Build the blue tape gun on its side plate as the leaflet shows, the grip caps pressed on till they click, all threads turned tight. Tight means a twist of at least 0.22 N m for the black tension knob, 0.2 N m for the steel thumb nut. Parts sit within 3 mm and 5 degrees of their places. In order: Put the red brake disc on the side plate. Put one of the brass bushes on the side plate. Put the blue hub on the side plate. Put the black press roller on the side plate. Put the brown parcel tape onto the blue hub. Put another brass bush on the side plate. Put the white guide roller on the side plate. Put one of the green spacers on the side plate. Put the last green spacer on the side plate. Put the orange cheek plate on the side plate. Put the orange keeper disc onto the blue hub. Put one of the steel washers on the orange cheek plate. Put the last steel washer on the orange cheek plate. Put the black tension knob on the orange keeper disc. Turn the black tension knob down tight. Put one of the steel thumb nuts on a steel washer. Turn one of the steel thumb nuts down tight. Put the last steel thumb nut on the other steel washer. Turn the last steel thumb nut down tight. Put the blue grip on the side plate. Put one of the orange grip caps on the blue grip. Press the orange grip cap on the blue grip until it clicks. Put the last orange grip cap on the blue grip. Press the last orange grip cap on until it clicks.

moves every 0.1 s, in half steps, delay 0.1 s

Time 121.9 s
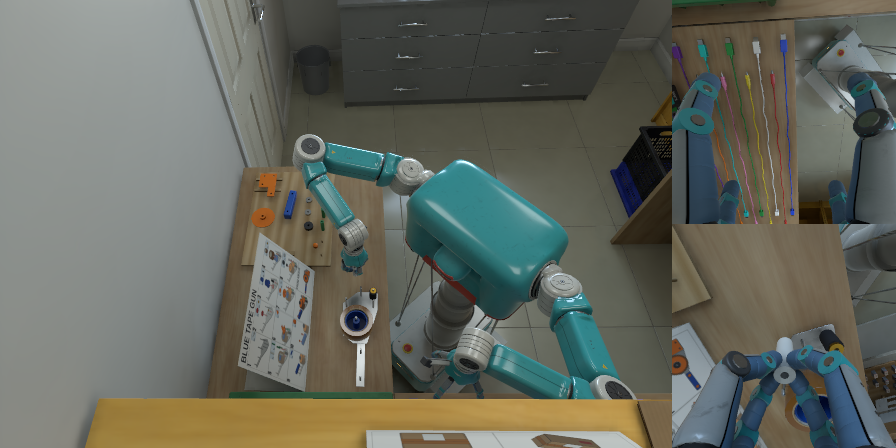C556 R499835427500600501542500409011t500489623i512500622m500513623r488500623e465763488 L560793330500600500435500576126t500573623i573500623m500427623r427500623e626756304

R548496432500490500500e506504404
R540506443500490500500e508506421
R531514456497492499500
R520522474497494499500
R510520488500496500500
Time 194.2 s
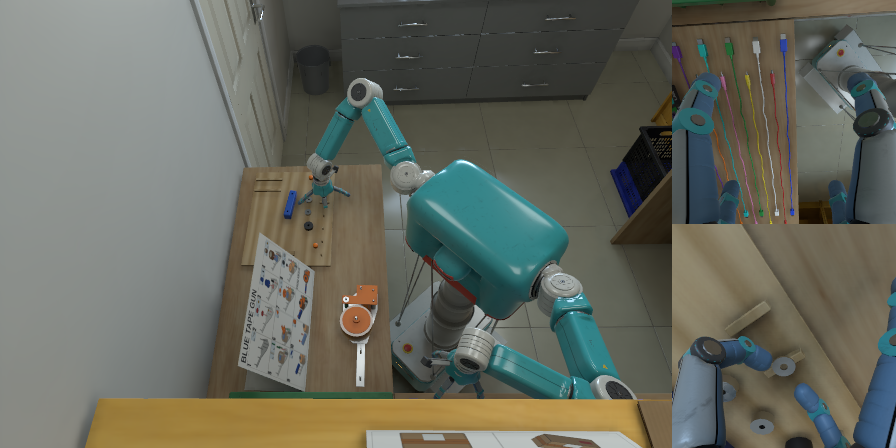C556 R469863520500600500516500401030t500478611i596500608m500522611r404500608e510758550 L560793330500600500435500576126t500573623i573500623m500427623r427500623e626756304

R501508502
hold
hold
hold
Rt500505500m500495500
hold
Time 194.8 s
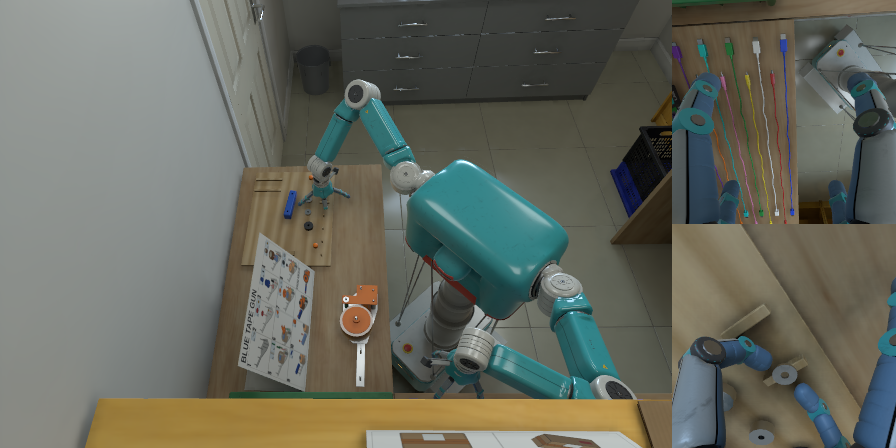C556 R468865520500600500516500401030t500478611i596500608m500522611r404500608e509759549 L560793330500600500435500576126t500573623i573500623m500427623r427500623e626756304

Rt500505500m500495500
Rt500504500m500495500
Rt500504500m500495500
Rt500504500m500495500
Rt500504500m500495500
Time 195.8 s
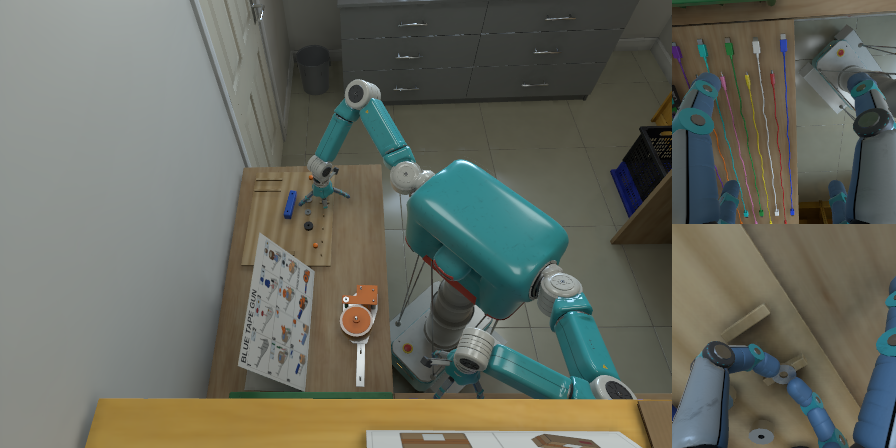C556 R469865520500600500516500401014t500486611i595500609m500513611r407500611e509759549 L560793330500600500435500576126t500573623i573500623m500427623r427500623e626756304

R502454478500504500500i495500504r504500503
R504454453500508500500i495500504r504500503
R507462424500510500500
R510474407500510500500i496500503r503500502
R511480397500510500500
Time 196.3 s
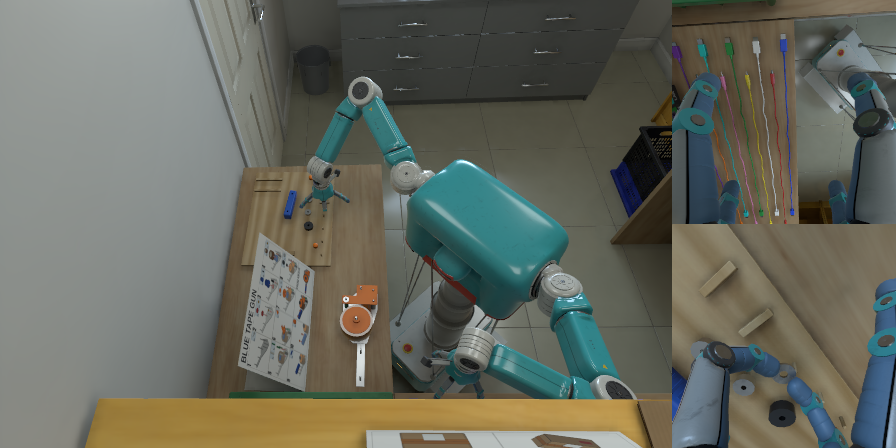C556 R470855507499600500509500400014t500486611i589500614m500513611r412500615e511758550 L560793330500600500435500576126t500573623i573500623m500427623r427500623e626756304

R511484397500510500500
R512484394499512498500
R511484395499512498500
R513484396500512500500
R516484397500512500500
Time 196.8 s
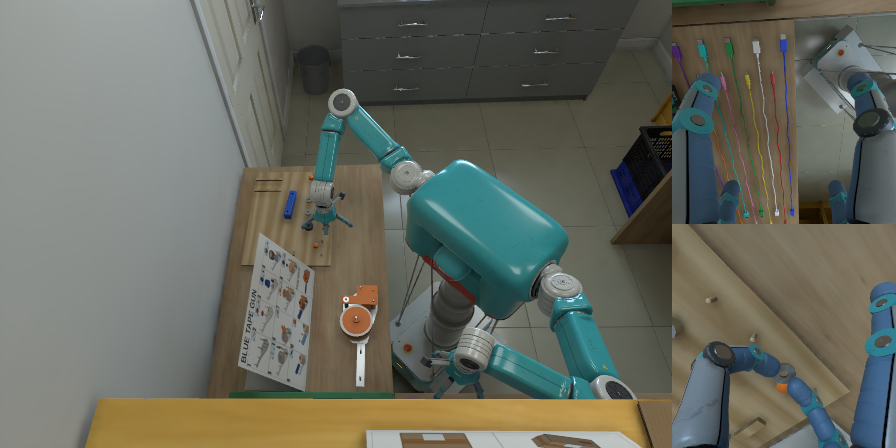C556 R473851478500600500499500400014t500486611i587500616m500513611r413500616e493762541 L560793330500600500435500576126t500573623i573500623m500427623r427500623e626756304

R523484398500512500500
R530484398500512500500e430510415
R540484404500512500500
R547482408498512501500
R554484409498512501500
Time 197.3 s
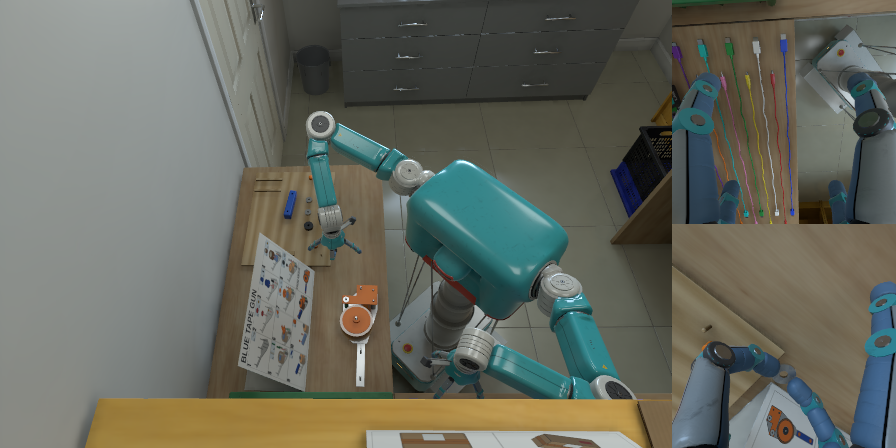C556 R481847451500600500488500401014t500486611i587500616m500513611r413500616e474766520 L560794330500600500435500576126t500573623i573500623m500427623r427500623e626756304

R556484412500512500500
R557486416500510500500
R554488422500510500500e481500390
R548494432500510500500
R542502442500508500500
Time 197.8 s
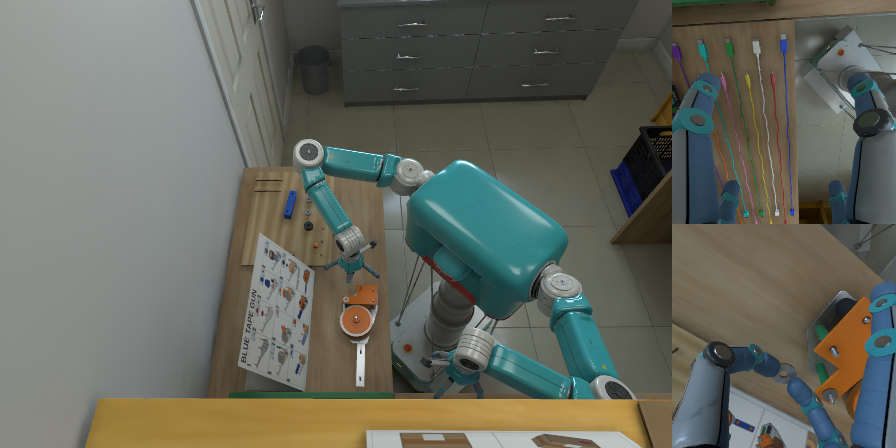C556 R496844428500600500479500402014t500486611i587500616m500513611r413500616e464767491 L560794330500600500435500576126t500573623i573500623m500427623r427500623e626756304

R531512456497506499500
R517522473497506499500
R510520488
R505510497
hold
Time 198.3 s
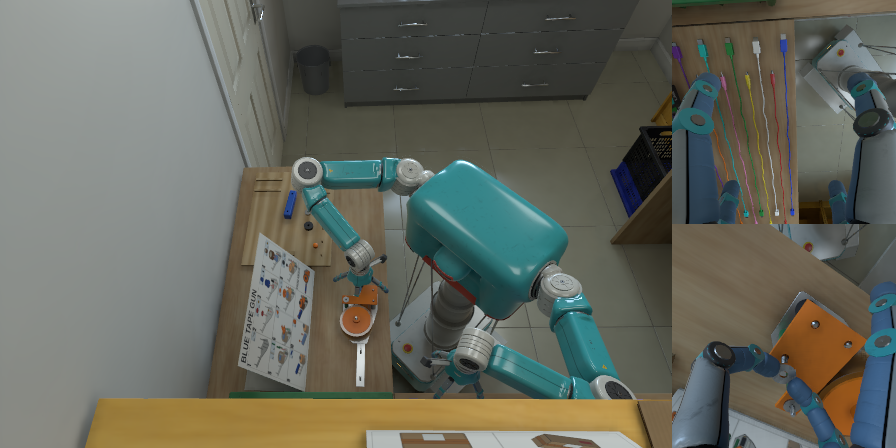C556 R502848419500600500474500404014t500486611i587500616m500513611r413500616e463771476 L560793330500600500435500576126t500573623i573500623m500427623r427500623e626756304

hold
hold
R501500502
R501504502
R501506502
R502506499
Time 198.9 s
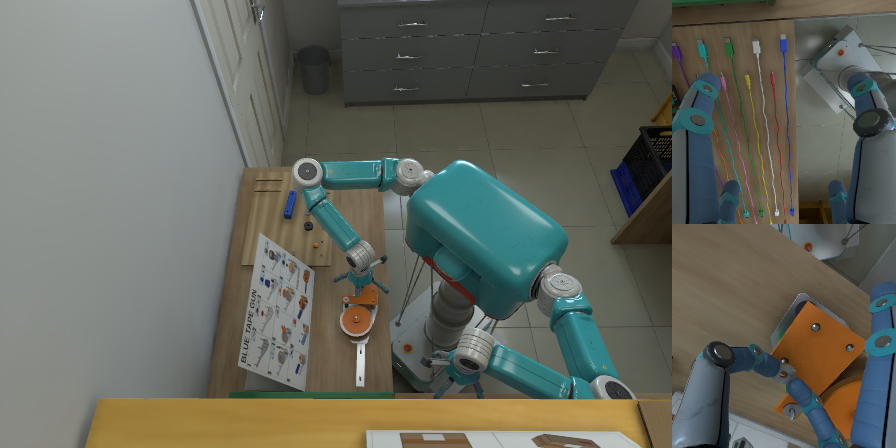C556 R502849419500600499474500404014t500486611i587500616m500513611r413500616e463772476 L560793330500600500435500576126t500573623i573500623m500427623r427500623e626756304

R502506499
R501506502
R501506502501500502500
R501506502
R501508502
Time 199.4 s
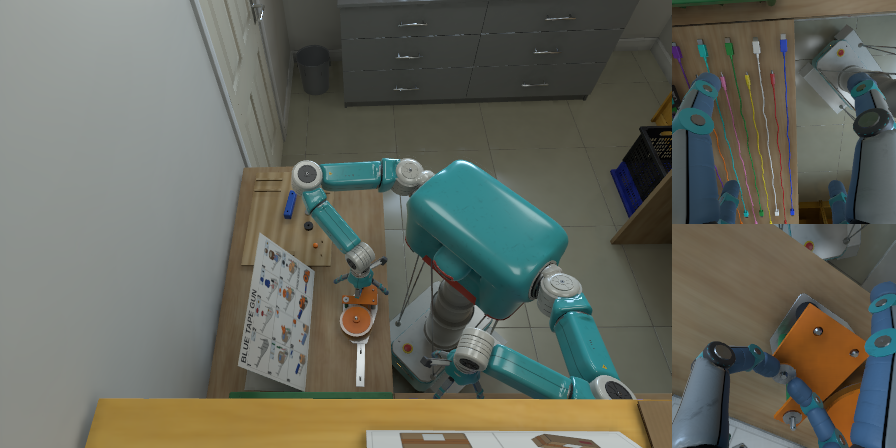C556 R502852419500600500474500404014t500486611i587500616m500513611r413500616e463773475 L560793330500600500435500576126t500573623i573500623m500427623r427500623e626756304

R503508501
R503506501
hold
hold
Ri499500501
R501496502500498500500t500501499i499500500m500498499
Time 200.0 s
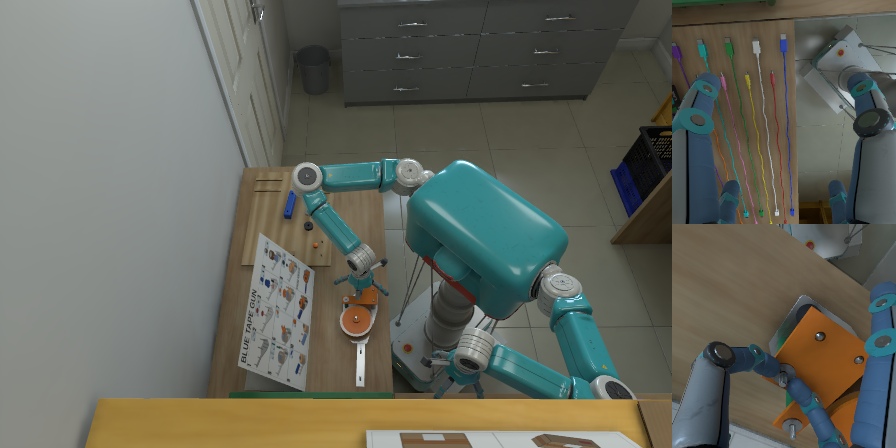C556 R502854419500600500474500404013t500486611i587500616m500513611r413500616e463775474 L560793330500600500435500576126t500573623i573500623m500427623r427500623e626756304

R501476502t500499500i500500499m500501500
R500452500500502500500t500498500i501500500m500502500
R502444499t500496500m500504500
R502452499t500493500i504500497m500508500r496500497
R500470500i505500496r493500495
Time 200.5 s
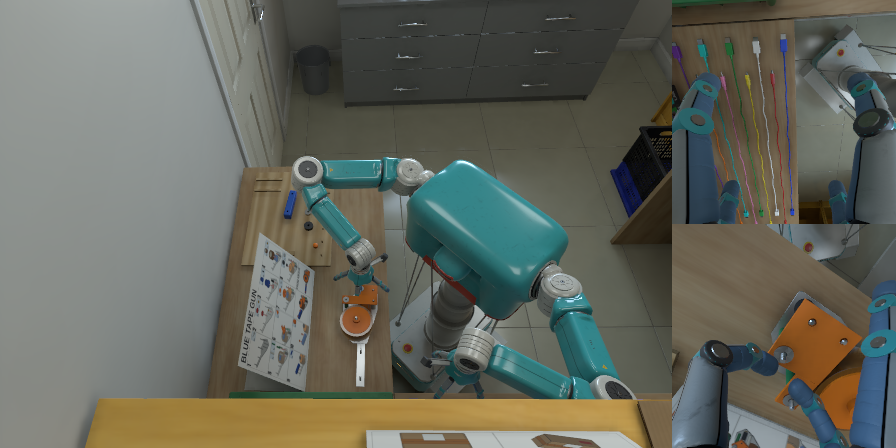C556 R502845419500600500473500404019t500484611i588500615m500516611r413500616e464770476 L560793330500600500435500576126t500573623i573500623m500427623r427500623e626756304

R501488502i506500495r492500494
Ri508500494
Rr496500497
Rt500499500i502500498
Rt500494505i497500502m500506505r502500501
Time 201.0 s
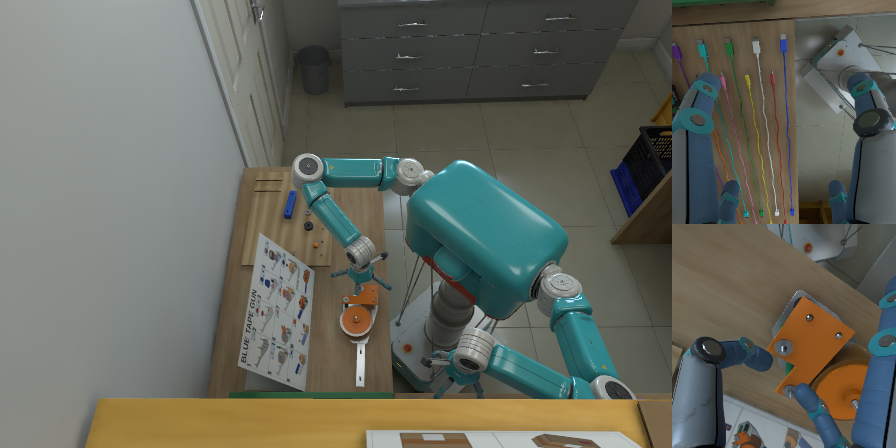C556 R502842419500600500473500404029t500479611i595500610m500521611r404500609e464768477 L560793330500600500435500576126t500573623i573500623m500427623r427500623e626756304

Rt500481512i490500508m500522513r511500508
Rt500463513i483500511m500535513r518500511
Rt500457507i481500511m500541508r518500510
Rt500468500m500533500r512500505
Rt500483497r505500501
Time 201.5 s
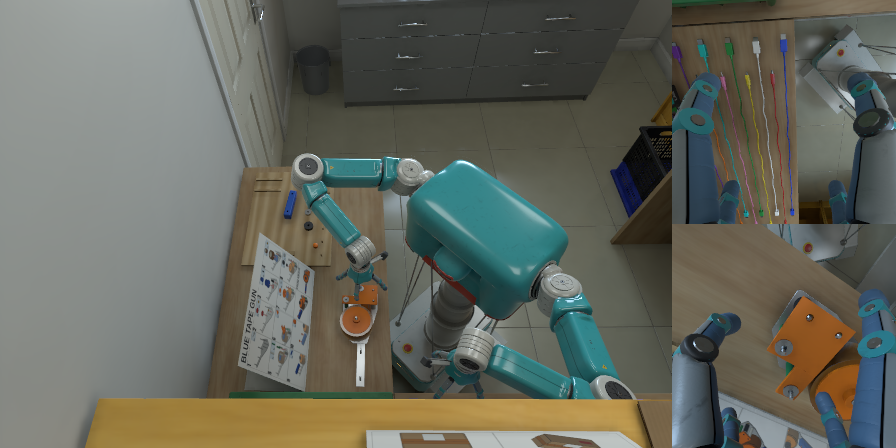C556 R502842419500600500473500404108t500438625i578500621m500559626r425500623e464768477 L560793330500600500435500576126t500573623i573500623m500427623r427500623e626756304

hold
Rt500498500
R499498503t500504500i495500500m500496499r503500499 L499498503t500496500i496500500m500504500r504500500
R489500517500496500500t500513500i487500500m500488500r512500500 L488504507t500488500i488500500m500512500r512500500
R478502536500492500500t500512500m500488500r512500500e499496546 L473510509500498500500t500488500i488500500m500512500r512500500
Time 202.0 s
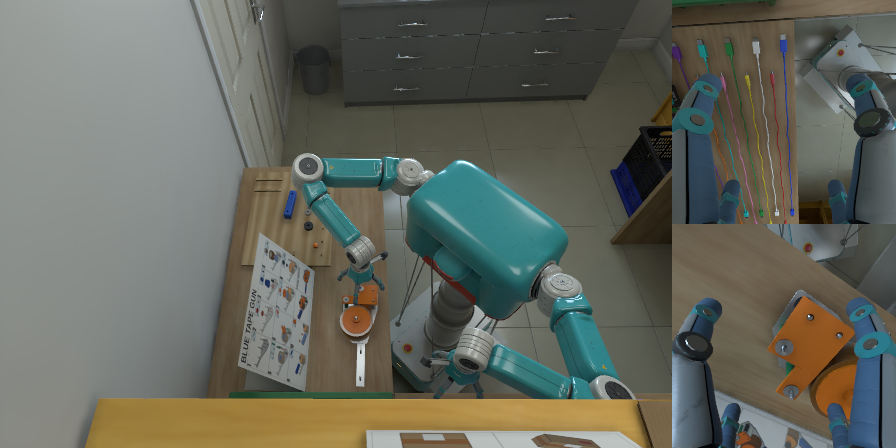C556 R502843419500600500474500403125t500430623i570500623m500569623r430500623e464768477 L559794330500600500435500576126t500570623i570500623m500430623r430500623e625756304

R467504553500490500500t500510500i489500500m500488500r511500500e504492563 L460516514500496500500t500490500i489500500m500511500r511500500
R459504564500488500500t500506500i489500500m500488500r511500500 L450520517500496500500t500493500i489500500m500511500r511500500
R454506576499486498500t500505500i488500500m500488500r511500500 L444526518500496500500t500495500i489500500m500511500r511500500
R447508584499484498500t500505500i489500500m500488500r511500500 L439528521t500495500i489500500m500511500r511500500
R444508588500482500500t500505500i489500500m500488500r511500500 L435528523498496501500t500495500i489500500m500511500r511500500
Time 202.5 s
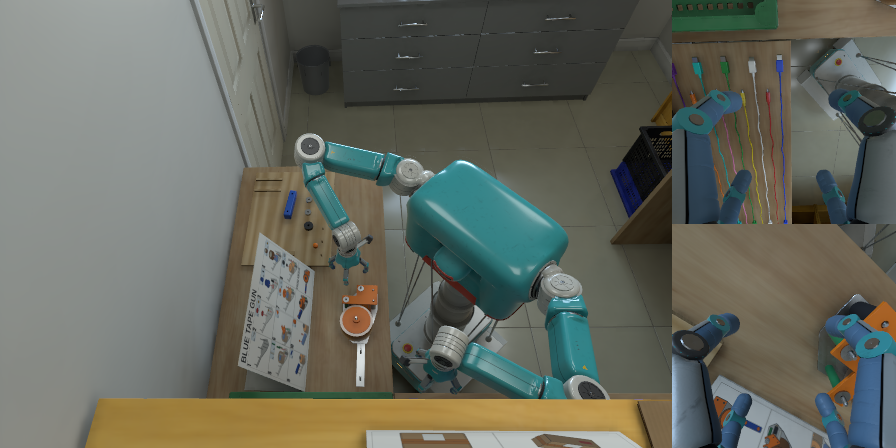C556 R491845436500600500485500401092t500445623i552500623m500550623r449500623e465767497 L546800334501600500432500574094t500556624i552500624m500448624r448500623e614758305

R445508585500482500500t500507500i488500500m500488500r511500500 L431530523498494501500t500493500i489500500m500511500r511500500
R445508585500484500500t500508500i488500500m500488500r512500500 L429532524501494502500t500492500i488500500m500512500r512500500
R444508586500484500500t500509500i488500500m500489500r512500500 L429532524501496502500t500491500i488500500m500512500r512500500
R444508586501482502500t500509500i495500500m500495500r505500500 L429532524500496500500t500491500i488500500m500512500r512500500
R445508585500482500500t500511500i494500500m500495500r506500500 L431532523498496501500t500490500i487500500m500513500r513500500
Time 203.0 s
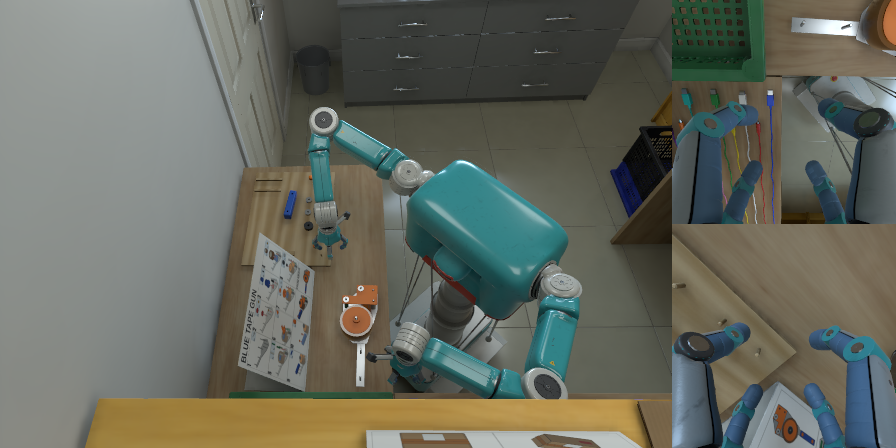C556 R475847460500600500500500400065t500456623i536500623m500534623r464500624e477766524 L527809340500600500429500571067t500545624i536500624m500464624r464500624e595763311

R444508586500484500500t500512500 L432534522498496501500t500488500i494500500m500506500r506500500
R444508586500484500500t500502500i494500499m500494499r507500499 L432538522501494502500t500487499i494500499m500506499r506500499
R449508579500484500500t500505498i488500497m500489497r512500497 L438544519501494502500i498500499m500502499r502500499
R454512572500484500500t500503499i497500499m500498499r503500499 L444552518t500491497i484500494m500516494r516500494
R462518561501486502500t500508498i493500498m500494498r506500498 L454558515498496501500t500497500i498500500m500502500r502500500
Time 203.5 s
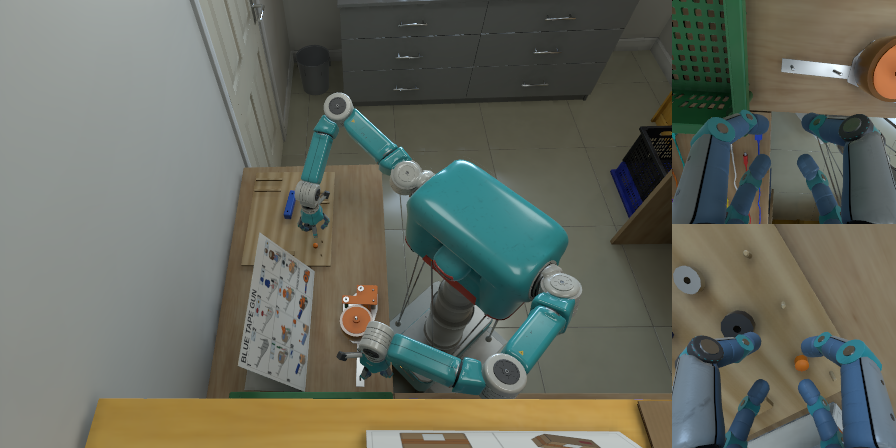C556 R460850482501600500515500401046t500466623i526500622m500526622r474500622e489763538 L509821346501600500426500567041t500528623i526500623m500474623r474500623e579769321

R470522550501488502500t500499501i503500501m500504501r496500501 L464566512498494501500t500493498i490500497m500510497r509500497
R481526533500492500500t500500501i505500501m500505501r495500501 L473570509501494502500t500482492i478500488m500522488r522500488
R490526516500494500500m500506502 L483570507501496502500t500499500i499500500m500501500r501500500
R497516506i504500501 L490564503500496500500t500505503i511500504m500489504r489500504
L495556503r483500507
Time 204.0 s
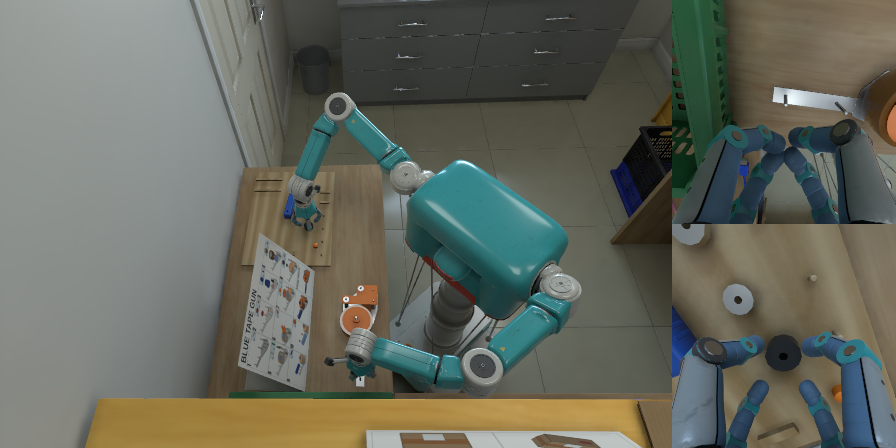C556 R454857491500600500524500403047t500469623i529500623m500529623r470500623e491763539 L501839348500600500423500564014t500517619i510500618m500490618r490500618e571779328

L498550501498498501500
L500542500498496501500
L501534502
L501526502
L500514500
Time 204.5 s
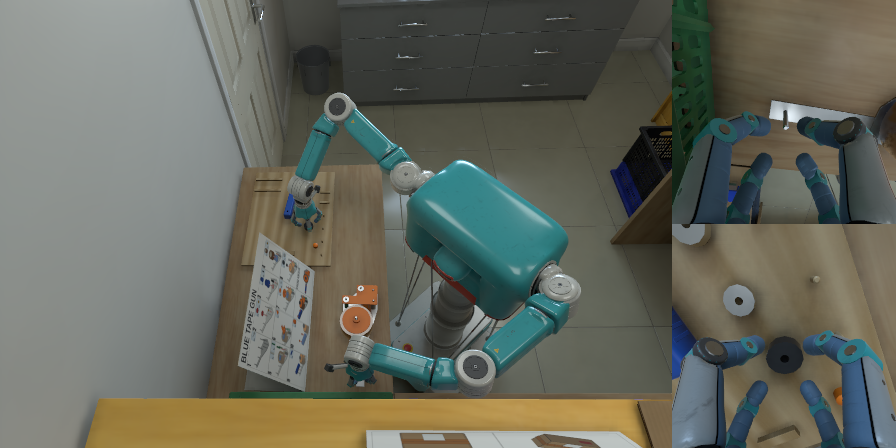C556 R454858491500600500524500403048t500469623i530500623m500530623r470500623e491764539 L500852348500600500422500562035t500524623i524500623m500476623r475500623e569787330

hold
hold
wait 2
R500510500 L504508503
R502520499 L505520506
R503524501 L503530505
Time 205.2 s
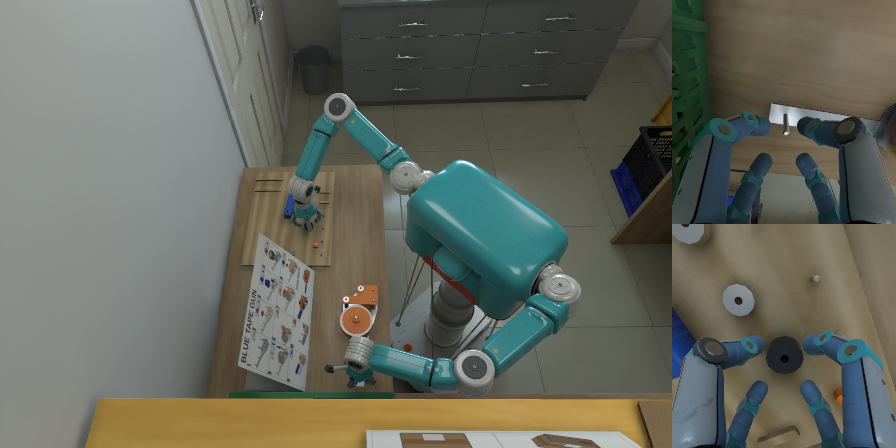C556 R454858491500600500524500403048t500469623i530500623m500530623r470500623e490764539 L500854348500600500422500562035t500524623i524500623m500476623r475500623e569788330

R501520502 L501534502
R501512502 L501532502
L501526502
L503514501
hold
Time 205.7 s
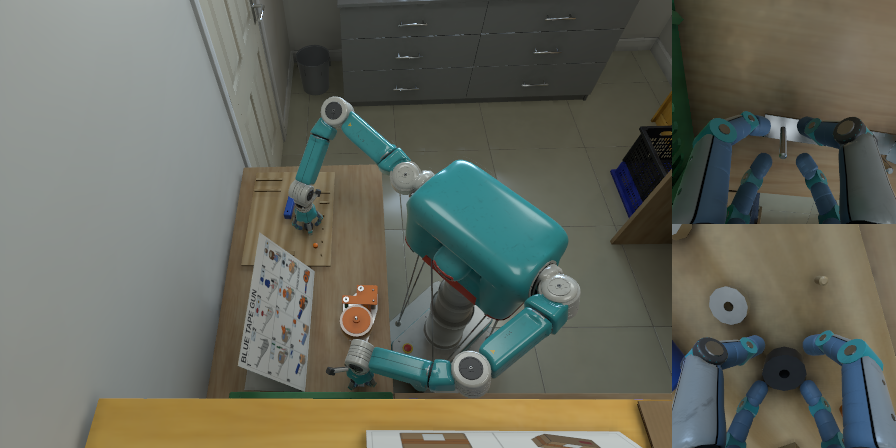C556 R454863491500600500524500403048t500469623i530500623m500530623r470500623e488765537 L500862349500600500422500562035t500524623i524500623m500476623r475500623e569793331

hold
L500496500
hold
Rt500504500i496500500m500495500r503500500 Lt500496500i496500500m500504500r504500500
Rt500505500i495500500r504500500 Lt500495500
Rt500505500i495500500m500495500r504500500 Lt500495500i496500500m500504500r505500500
Rt500505500i495500500m500494500r504500500 Lt500495500i495500500m500505500r505500500
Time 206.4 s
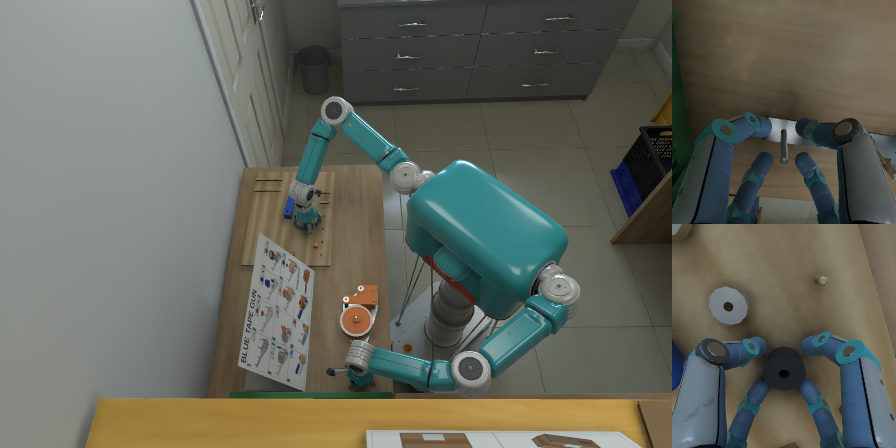C556 R454863491500600500524500403042t500472623i528500623m500527623r472500623e488765537 L500863349500600500422500562030t500521623i522500623m500478623r477500623e569793331

Rt500505500i495500500m500495500r504500500 Lt500495500r505500500
Rt500505500i495500500m500494500r504500500 Lt500495500i495500500m500505500r505500500
Rt500505500i495500500m500494500r504500500 Lt500495500i495500500m500505500r505500500
Rt500500499i495500500m500499500r504500501 Lt500495500i495500500m500505500r505500500
Rt500499499i500500499r504500500 Lt500495500i495500500m500505500r505500500
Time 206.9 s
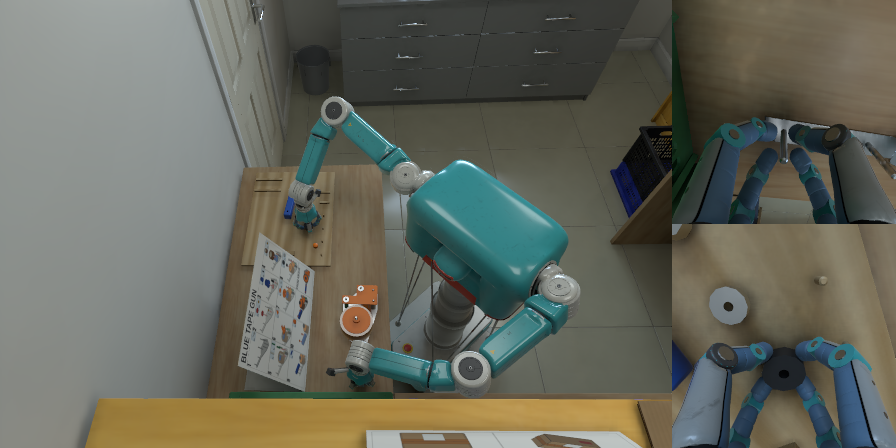C556 R454863491500600500524500403031t500478624i522500624m500522624r477500623e488765537 L500863349500600500422500562017t500514623i516500623m500484623r484500623e569793331

Rt500505498i494500497m500492497r504500498 Lt500495500i495500500m500505500r505500500
Rt500511496i487500494m500484493r511500494 Lt500495500i495500500m500505500r505500500
Rt500514494i481500491m500479490r517500491 Lt500499500i495500500m500505500r505500500
Rt500513495i482500492r516500493 Lt500501500i494500500m500506500r506500500
Rm500481491 Li499500500m500506500r506500500
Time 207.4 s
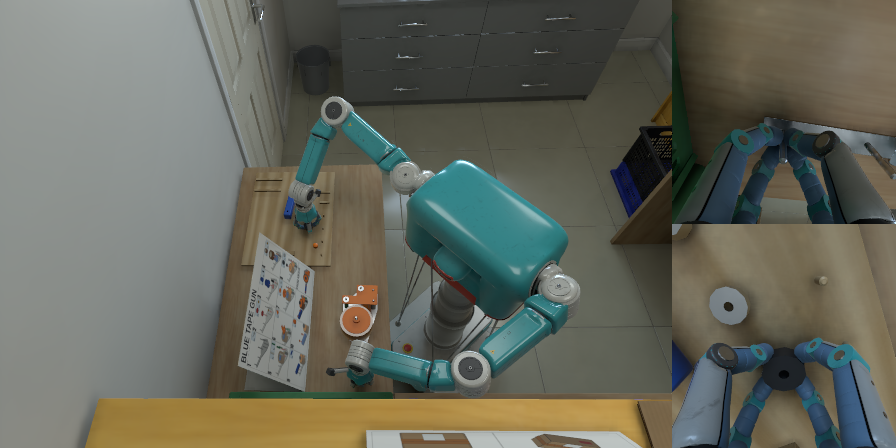C556 R454863491500600500524500403028t500479623i521500623m500521623r479500622e488765537 L500863349500600500422500562005t500509624i510500624m500490623r491500624e569793331

Rt500511496i486500494m500484493r512500495 Lt500498499i497500499m500505499r505500499
Lt500492496i491500494m500507495r507500495
Lt500489494i485500491m500512491r513500491
Lt500489494i483500490m500514490r514500490
Li485500491
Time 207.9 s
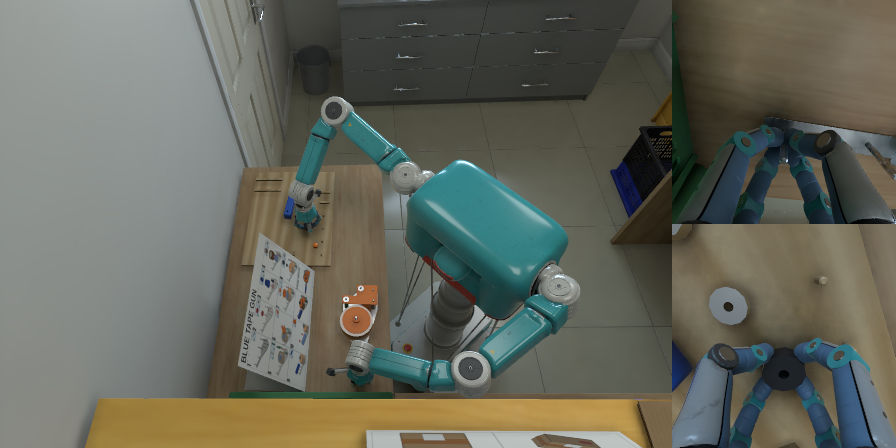C556 R454863491500600500524500403028t500479623i521500623m500521623r479500622e488765537 L500863349500600500422500562001t500508623i509500623m500494623r494500623e569794331

R501496502500498500500 L501496502500498500500m500512492r513500492
Lr512500492
hold
R502494499
R503478496500494500500
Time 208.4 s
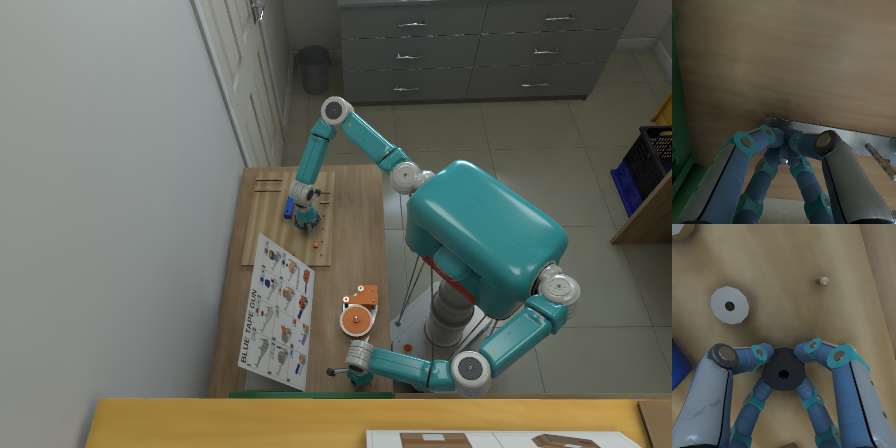C556 R454863491500600500525500403028t500479623i521500623m500521623r479500622e488765537 L500863349500600500421500561001t500508623i508500623m500494622r494500623e569794331

R506458490500482500500
R516452469500464500500
R525456444500448500500
R533466422500436500500 L500498500
R540474409500428500500 L500500500
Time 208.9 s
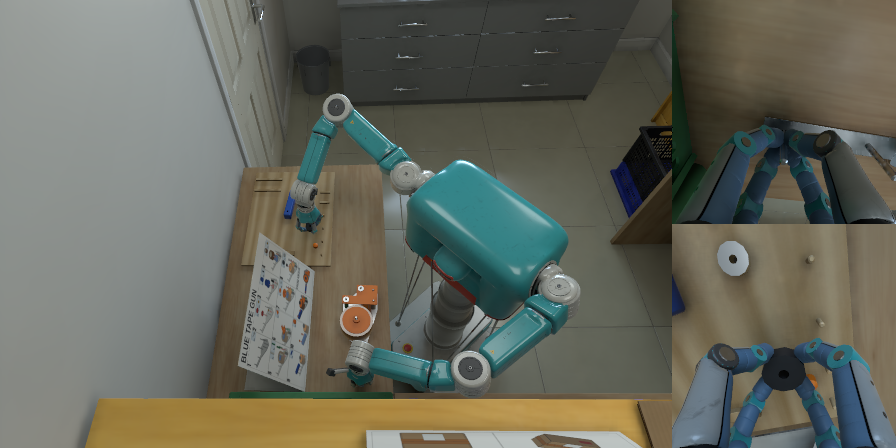C556 R458853482500600501553501415028t500479623i521500623m500521623r479500622e489764538 L500863349500600500421500562001t500508623i508500623m500494622r494500623e569794331

R544478403499424498500e453506454
R545480404499426498500e451500440
R544480403498424501500e450506434 Lt500489494i483499490m500514492r514499492
R542480403498424501500e451506428 Lt500487492i481499488m500516490r516499490
R543482405499426498500t500512495r511500496 Lt500486492i479499487m500517489r517499489
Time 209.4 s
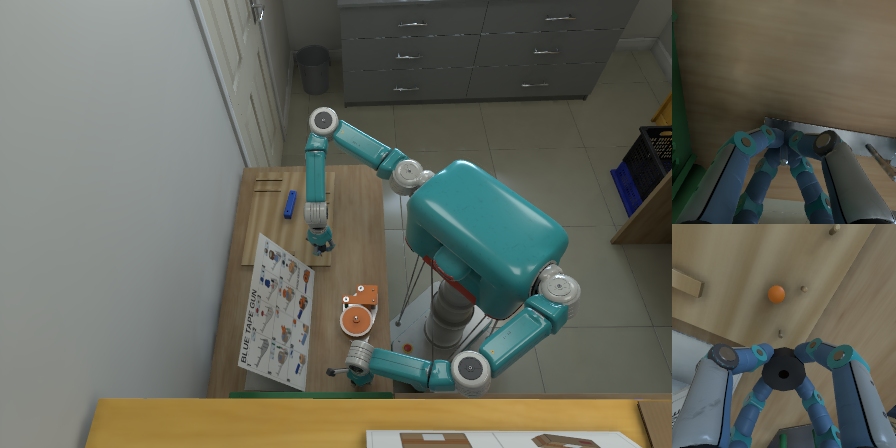C556 R469848456499600500596501471028t500479623i521500623m500521623r479500622e477765524 L500863349500600500421500562001t500508623i508500623m500494622r494500623e569794331

R542480403499426498500 Lt500487492i481499488m500516490r516499490
R542480403499426498500 Lt500486492i479499487m500517489r517499489
R542480403500426500500 Li480499487r517499489
R544482403500426500500 Li480499487r517499489
R543480401497426499500e486498392 Lt500486491i480499487r517499489
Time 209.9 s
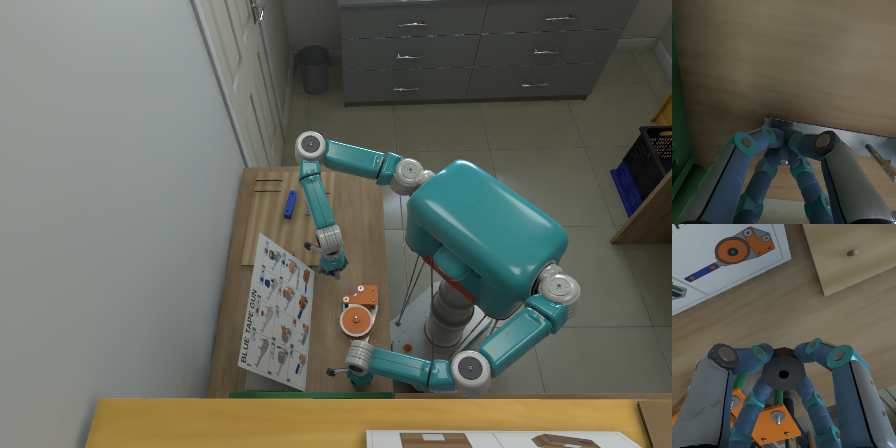C556 R481843429500600501592500539028t500479623i521500623m500521623r479500623e466767499 L500864349500600500421500562000t500508623i508500623m500494622r494500623e569794331

R542480403497424499500 Li479499487r517499489
R542480403498424501500 Li479499487r517498489
R540484409500430500500 Li480498487r517498489
R538486417500436500500 Li479498486r517498489
R533494429497444499500 Li479498486r517498489
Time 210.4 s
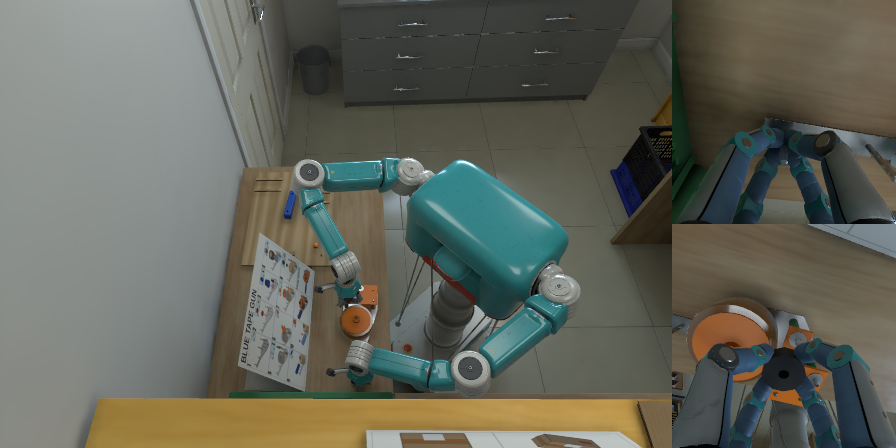C556 R492839403500600501546500589028t500479623i521500623m500521623r479500623e465768470 L500864349500600500421500562000t500507623i508500623m500494622r494500623e569794331

R527504440497452499500e515508438 Li479498486r517498489
R518518461500462500500 Li479498486r517498489
R510522477500472500500 Li479498486r517498489
R505516493500486500500 Li479498486r517498489
R502504499498494501500 Li479498486r517498489
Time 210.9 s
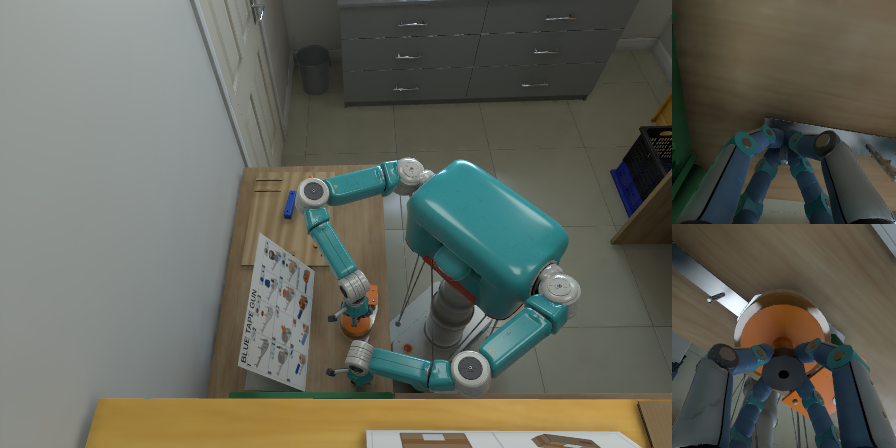C556 R498843391500600500512500599028t500479623i521500623m500521623r479500623e468771455 L500864349500600500421500562000t500507623i508500623m500494622r494500623e569794331

Li479498486r517498489
Li479498486r517498489
Li479498486r517497489
R501500502t500513494i486501494m499484493r511501496 Li479497486m499516490r517497489
R500504500 Li479497486r517497489
R500506500 Li479497486m499516490r517497490
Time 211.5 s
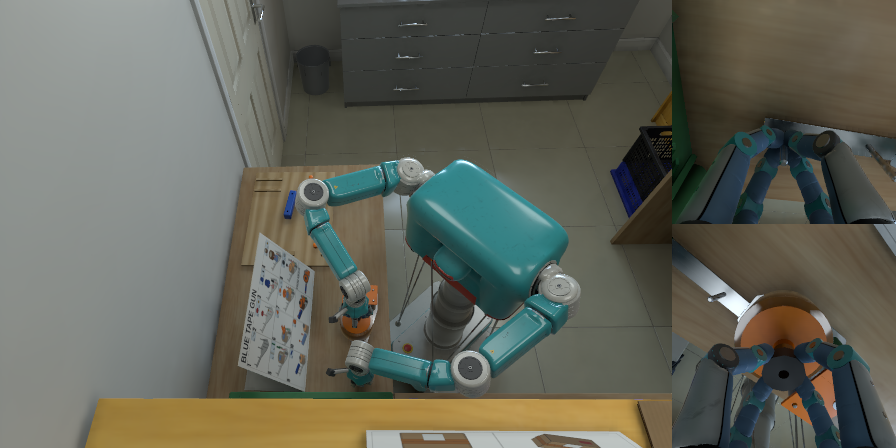C556 R497843391500600500510500599028t500479623i521500623m500521624r479500623e468772455 L500864349500600500421500562000t500507623i508500623m500494622r494500623e569794331

R503506501i486501495m499484493r511501496 Li479497486r517497490
R503506501i486501495m499484493r511501496 Li479497486r517497489
R501504502i486501494m499484493r511501496 Li479497486m499516490r517497489
R500504500i486501494m499484493r511501496 Li479497486m499516490r517497489
R500504500i486501494m499483493r511501496 Lt500485491i479497486m499517490r517497489
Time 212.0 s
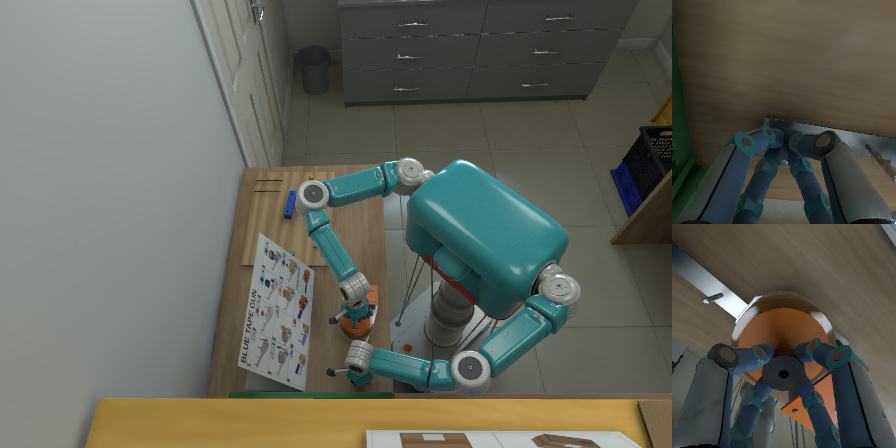C556 R497846391500600500510500599028t500479623i521500623m500521624r479500623e468773455 L500863349500600500421500562000t500507623i508500623m500494622r494500623e569794331

Ri486501494m499483493r511501496 Li479497486m499517490r517497489
R501498502i485501493m499482492r512501495 L501498502i479497486m499517490r517497489
Rt500514493i484501493m498481491r513501495 Li479497486m499517489r517497489
Ri484501493m498482491r513502495 Li479497486m499517489r517497489
Ri484502493m498482491r513502495 Li479497486m499517489r517497489
Ri484502493m498482491r513502495 Li479497486m499517489r517497489
Ri484502493m498482491r513502495 Li479497486m499517489r517497489
R503498501500510500500i485502493m498482492r512502495 Li479497486m499517489r516497489
R503498501500552500500i485502493m498483492r512502495 Li479497486m499517489r516496489
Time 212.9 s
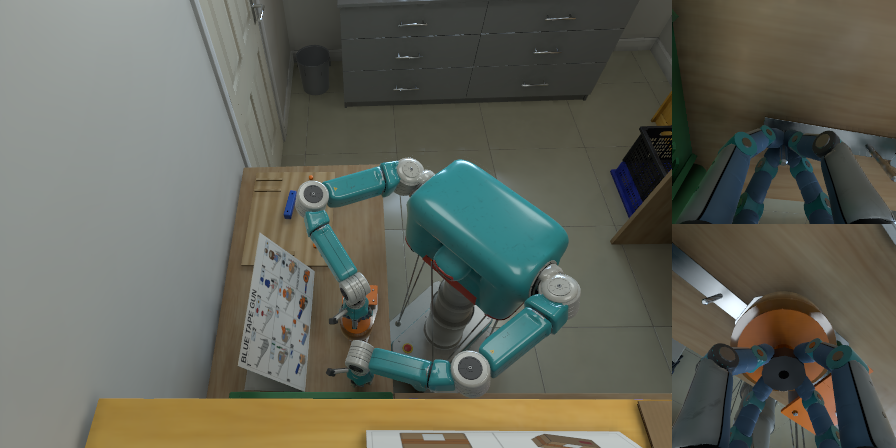C556 R497846391500600500511500599028t500480623i521500623m500521624r479500623e468773455 L500863349500600500421500562000t500507623i508500623m500494623r494500623e569794331

R503498501500592500500t500513494i486502494m498483493r511502496 Li479497486m499517489r516496490
R503498501500608500500i484502493m498482492r512502495e503492496 Li479497486m499517489r516496490
R503498501501610502500t500515493i483502492m498480491r514502494 Li479496486m499517489r516496490
R503498501501612502500i483502492m498480490r514502494 Li479496485m499517488r516496489
R503498501500612500500i483502493m498481491r513502495 Lt500487492i481496488m499515491r514496492
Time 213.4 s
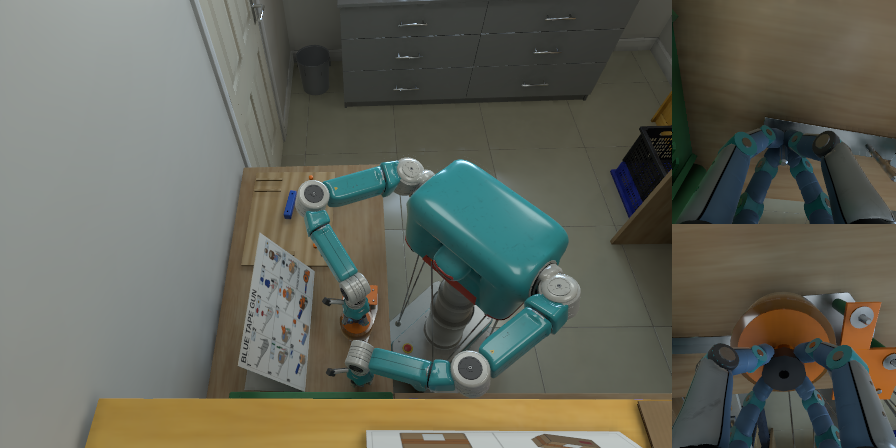C556 R497846391500600500583500556028t500480623i521500623m500521624r479500623e468772454 L500863349500600500421500562000t500507623i508500623m500494623r494500623e569793331

R503498501500612500500i483502492m498481491r513502495e503494496 Lt500486491i480496486m499516489r515496490
R503498501500614500500i483502492m498481491r513502495 Li479496486m499517489r516496490
R503498501501614502500i483502493m498481491r513502495 Li479496486m499517489r516496490
R503498501501612502500i483502493m498481491r513502495 Li479496486m499517489r516496490
R503498501501612502500i484502493m498481491r513502495e503492496 Lt500485490i479496485m499517489r516496489
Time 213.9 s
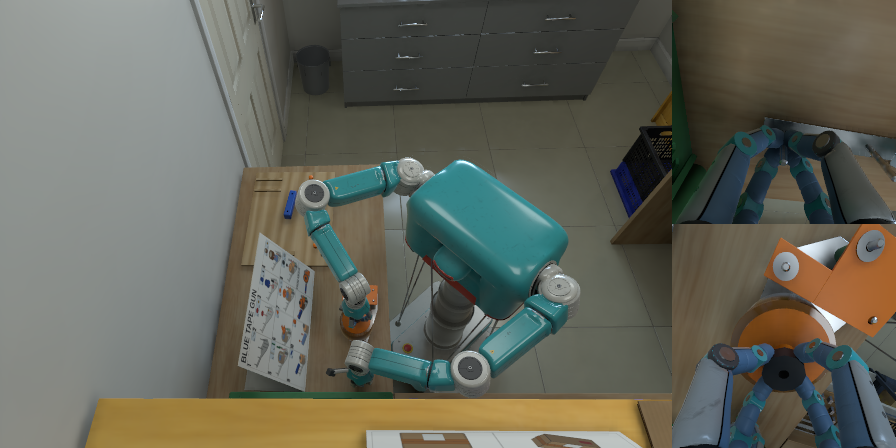C556 R498846391500600500590500456028t500479623i521500623m500521624r479500623e468771454 L500863349500600500421500562000t500507623i508500623m500494623r494500623e569794331

R503498501500612500500i484502492m498481491r513502495 Li479496486m499517489r516496490
R502498499498612501500i484502492m498481491r513502494 Li479496486m499517489r516496490
R502498499499612503500i484502493m498481491r513502495e502490499 Lt500488492i481496488m499514491r513496492
R502498499501612502500i484502493m498481491r513502495 Lt500486491i480496486m499515490r515496490
R502498499500612500500i484502493m498481491r513502495 Li479496486m499518489r516496490
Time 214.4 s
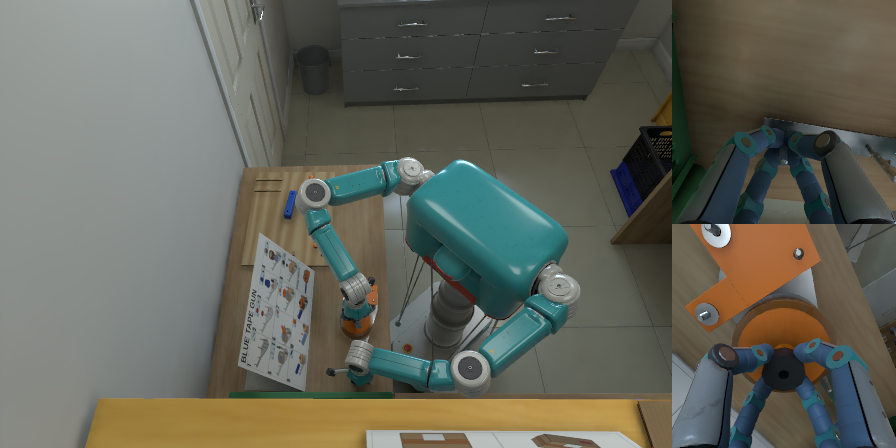C556 R498846391499600500508500400028t500479623i520500623m500521624r479500623e469769453 L500863349500600500421500562000t500507623i508500623m500494623r494500623e569794331

R500498500500614500500i484502493m498481491r513502494e502492499 Lt500487492i481496488m499515491r513496492
R500498500500612500500t500514493i484502493m498481491r513502494 Lt500489493i483496489m499513492r512496493
R500498500501612502500i484502493m498481491r513502494 Lt500487492i481496488m499515491r514496492
R500498500499612503500i484502493m498481491r513502495e504488495 Lt500490494i484496491m499513493r511496494
R501498502499612503500i484502493m498481491r513502495 Lt500489494i483496490m499514492r512496493
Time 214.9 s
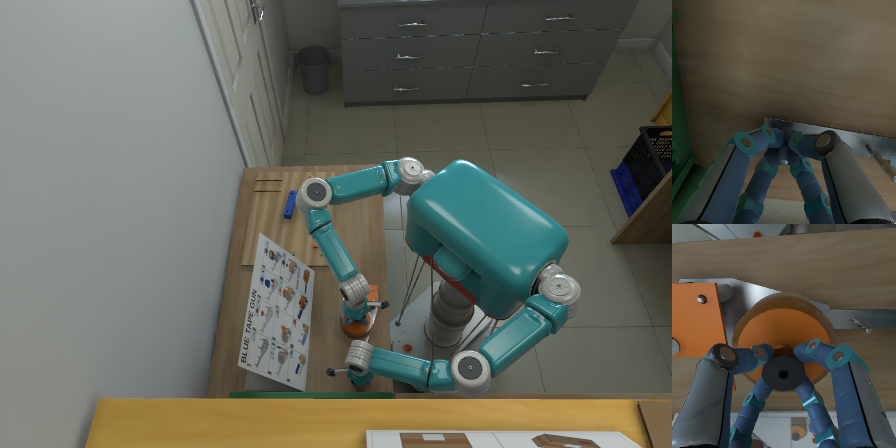C556 R498846391500600500418500443028t500479623i520500623m500521624r479500623e470767453 L500863349500600500421500562000t500507623i508500623m500494623r494500623e569794331

R501498502500614500500i484502493m498481491r513502495 Lt500487492i481495488m499515490r514496491
R500498500500612500500i484502493m498481491r513502494e506486495 Lt500490494i484495490m499513492r511496493
R500498500500612500500i484502493m498481491r513502495 Lt500488493i482495489m499515491r513496492
R501498502501612502500i484502493m498481491r514502494 Lt500487492i480495487m499516490r515496491
R501498502501604502500i484502493m497481491r514502494 L500498500t500485490i478495485m499518488r516496489
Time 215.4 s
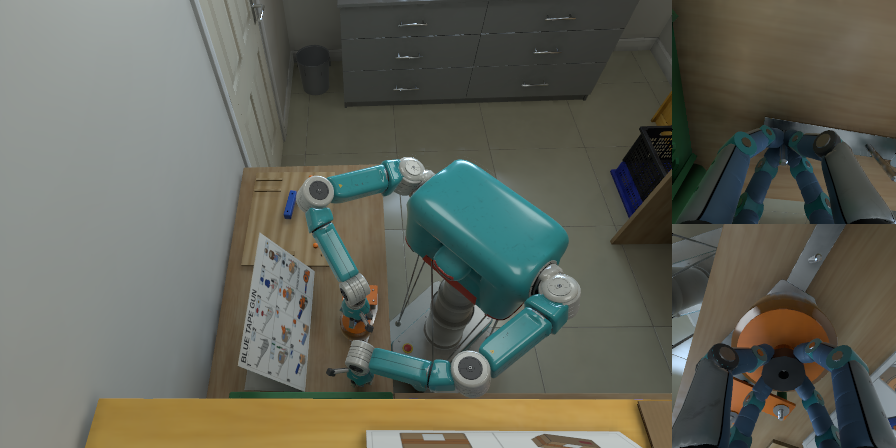C556 R498846391500600500409500542028t500480623i520500623m500521624r479500623e471764452 L500863349500600500421500562000t500508623i508500623m500494623r494500623e569794331

R501498502500562500500i484502493m497481491r513502494 Lt500487492i480495487m499516490r514496491
Ri484502493m497481491r513502495 Lt500485491i479495486m499518489r516496490
Ri484502493m497481491r513502495 Lt500490494i484495490m499513493r511496494
Ri484502493m497481491r513502495 Lt500489493i483495489m499513492r512496493
Ri485502493m497481491r514502494 Lt500487492i481495488m499515490r514496491
Ri485502493m497481491r514502494 Lt500486491i480495486m499517489r516496490
Ri485503493m497481491r514502494 Li479495485m499518488r517496489
Ri484503493m497481491r514502494 Lt500485491i479495486m499518489r517496490
Ri484503493m497481491r514502494 Lt500490494i485495491m499512493r511496494
Ri485503493m497481491r514502494 Lt500489493i484495490m498513492r512496492
Ri485503493m497481491r514502494 Lt500487492i482495488m498515490r514496491
Ri485503494m497482492r513502495 Lt500485491i479495486m498517489r517496489
R501498502500498500500t500507498i493501498m499491497r506501498 Lt500487492i482495488m498515490r514496491
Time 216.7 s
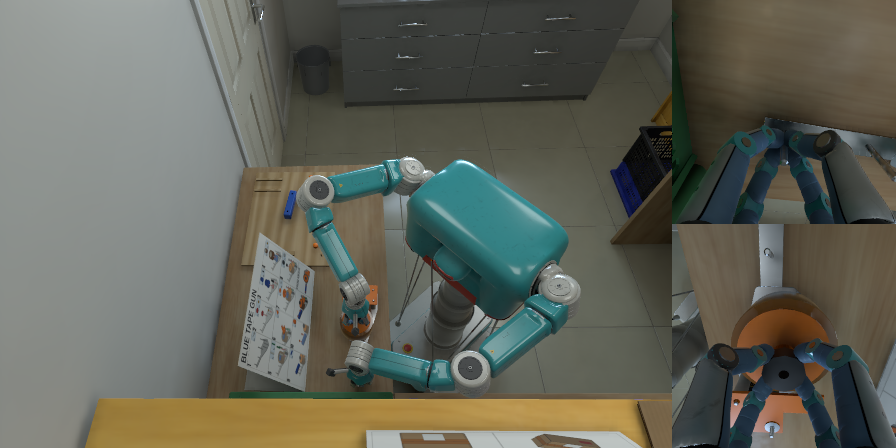C556 R498846391500600500431500573028t500480623i521500623m500521624r479500623e471763452 L500863349500600500421500562000t500508623i508500623m500494623r494500623e569794331

R501498502500492500500t500499500i500500501m500500501r499500500 Lt500486491i480495487m498517489r516496490
R501500502500460500500t500498500i501500500m500501500r498500500 Lt500487492i482495488m498515490r514496491
R501500502500416500500t500497500i503500500m500503500r497500500e498504501 Lt500490494i485495491m498512493r512496494
R503498501500388500500t500497500i504500499m500504499r496500500 Li485495491m498512493r512496494
R503496501499380498500t500496499i505500499m500506499r495500500 Lt500488493i483495489m498514491r514496492
